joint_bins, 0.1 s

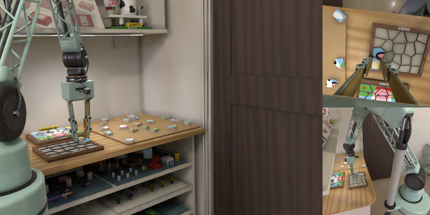R joints -45 34 120 0 26 -43, 488 462 44, 0 0 -100, -100 4 0, 38. Torso joints 7. Base. Camera -143 -883 425, 62 76 -18, 77 -64 -3

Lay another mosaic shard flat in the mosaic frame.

129 127 126 128 131 127 55 128 128 128 128
